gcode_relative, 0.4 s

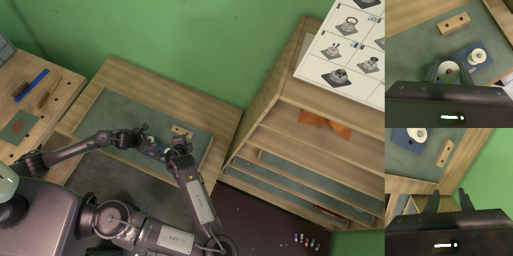R 440 -389 257, 65 -13 -75, 73 39 56, 40. L 473 -225 125, 39 -44 -81, -75 -67 0, 39. Base. Camera 42 -389 1282, 42 -2 -91, 13 -99 8

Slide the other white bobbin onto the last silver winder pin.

T2 G91 G1 X1.8 Y1.7 Z-6.0 A0.0 B0.0 C0.0 S30.5
